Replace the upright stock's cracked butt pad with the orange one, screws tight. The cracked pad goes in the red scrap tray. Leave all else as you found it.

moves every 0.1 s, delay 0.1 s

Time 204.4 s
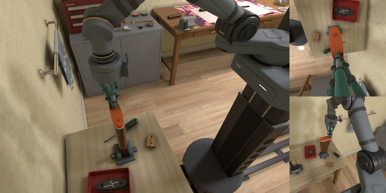C546 R469626361499600499425499434008e519525375

R500500500501558499500
R500500500501558499500
R500500500500558500500
R500500500500557501500
R500500500500557500500
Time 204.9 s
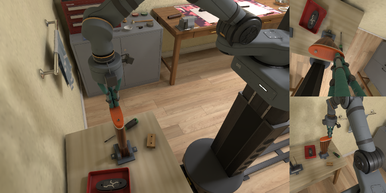C546 R469626361499600500407499536008e519524373

R500500500500558499500
R500500500500558500500
R500500500500558500500
R500500500500558500500
R500500500501558500500
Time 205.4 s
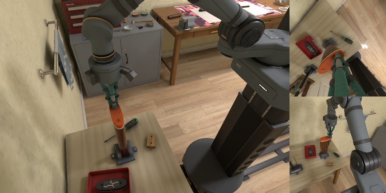C546 R469626361500600499488501599008e519524372

R500500500501558500500e500500499
R500500500500558500500
R500500500500558500500
R500500500500558500500
R500500500500558500500
